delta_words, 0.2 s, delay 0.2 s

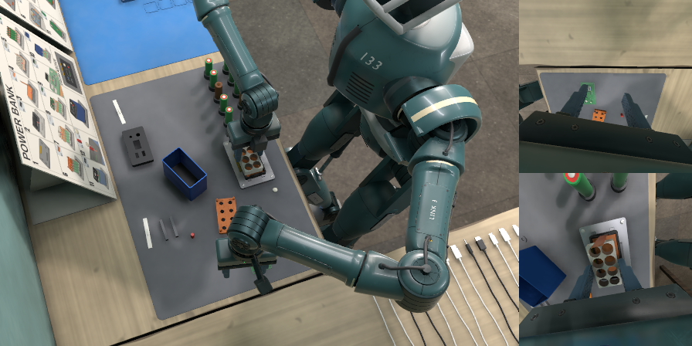R 51 1380 787, -7 100 -2, 93 7 36, 44. L 42 1295 472, 0 100 0, -99 0 -14, 62. Base. Camera 1432, 5 88 47, 100 -6 0

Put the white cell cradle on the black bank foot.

R right 4 down 7 away 5 tipnear 1 tipleft 3 close 10 L right 0
